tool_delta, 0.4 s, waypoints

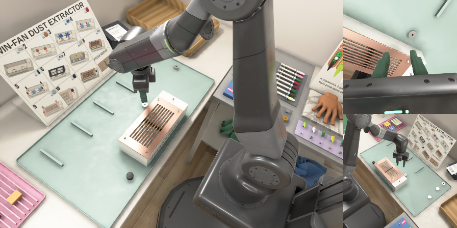R -16 657 539, 13 99 1, -3 -1 100, 41. Base. Camera 790, 10 82 57, 99 -12 0

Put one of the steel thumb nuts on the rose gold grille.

R502541535500514480500 B500500500
